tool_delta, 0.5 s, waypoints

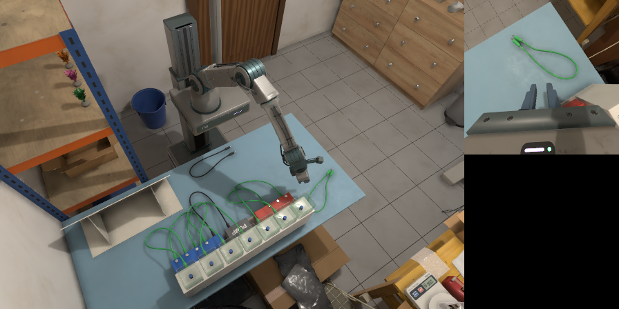R 351 1150 606, 41 91 3, 8 0 -100, 20. Base. Camera 1266, 2 84 53, 100 -2 0

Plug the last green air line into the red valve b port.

R617429591529500437500 B500500500
